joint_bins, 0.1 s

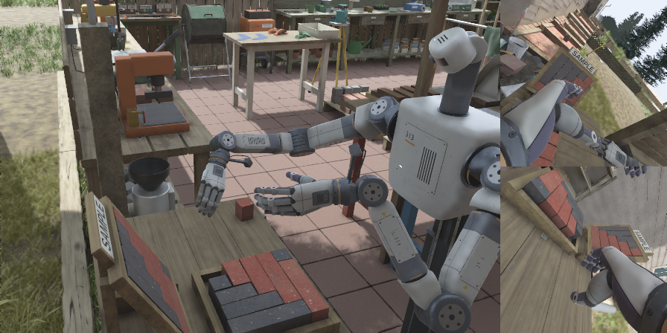R joints 40 47 -27 79 94 -64 -81, 642 -306 144, 45 10 -89, 18 96 20, 59, tips 15 10 124, 21 84 125, 4 83 125, -13 83 121, -27 86 110. L joints 34 15 -31 127 11 -67 109, 561 -4 378, 43 -89 -16, -90 -44 3, 96, tips 15 12 123, 21 -106 124, 4 -106 125, -13 -107 122, -28 -104 102. Torso joints 781. Base. Camera 977 821 887, -35 -82 -45, -93 37 4

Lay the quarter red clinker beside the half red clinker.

127 132 130 131 132 123 127 157 128 128 128 128 129 128 128 129 128 128 128 128 128 128 128 128 128 128 128 128 128 128 255 128 128 128 128 128 128 128 128 128 128 128 128 128 128 128 128 128 128 128
